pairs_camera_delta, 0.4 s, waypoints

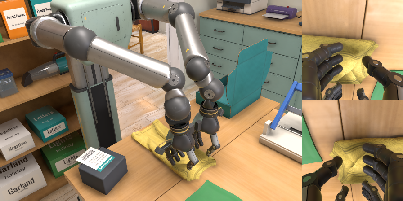R 108 206 892, 15 80 58, -65 -37 67, 35, tips 0 -27 145, 23 25 147, 0 25 146, -23 26 146. L 185 171 945, -2 88 48, 64 38 -66, 33, tips 0 26 145, 23 -25 147, 0 -25 147, -23 -25 147. Base. Camera 706, -7 -85 -52

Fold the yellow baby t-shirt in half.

R: position x=+9 y=+30 z=+13 rotation rx=+2.1 ry=-1.4 rz=+1.8 grip=-1 thumb thumb_x=+0 thumb_y=+0 thumb_z=+0 index index_x=+0 index_y=+0 index_z=+0 middle middle_x=+0 middle_y=+1 middle_z=+0 ring ring_x=+0 ring_y=+0 ring_z=+0 | L: position x=+2 y=+29 z=+12 rotation rx=+2.7 ry=-1.1 rz=+1.5 grip=+1 thumb thumb_x=+0 thumb_y=+1 thumb_z=+0 index index_x=+0 index_y=+0 index_z=+0 middle middle_x=+0 middle_y=+1 middle_z=+0 ring ring_x=+0 ring_y=+0 ring_z=+0 | base forward=+0 left=+0 turn_left=+0.0
